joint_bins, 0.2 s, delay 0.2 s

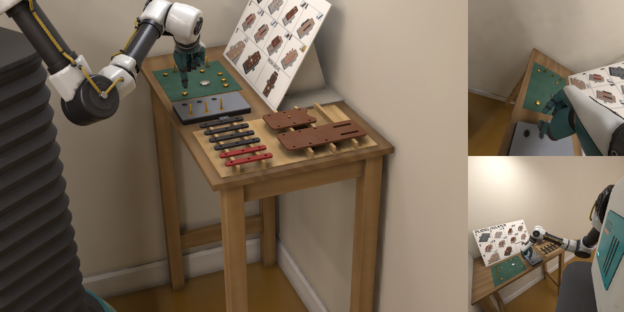R joints 5 28 112 48 -80 -25, 440 -280 65, 0 1 -100, 78 62 0, 6, tips 15 32 124, 15 62 126, 6 44 74, -10 40 66, -22 39 59. Torso joints 437. Base. Camera -893 -1463 851, 69 53 -50, 60 -80 -4

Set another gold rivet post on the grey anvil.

149 101 105 106 122 115 18 128 128 128 128 128 128 128 128 128 128 128 128 128 128 128 128 128 128 128
